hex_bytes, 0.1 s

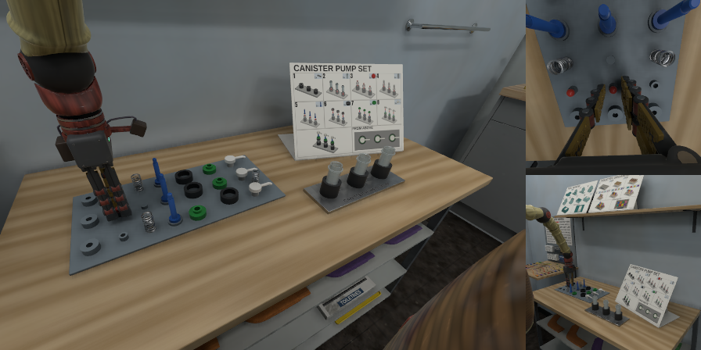R -292 360 378, 0 100 0, 49 0 -87, 28. Base. Camera 397, 3 57 82, 100 -6 0

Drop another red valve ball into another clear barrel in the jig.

7FF7FC804800800800ED1800800800
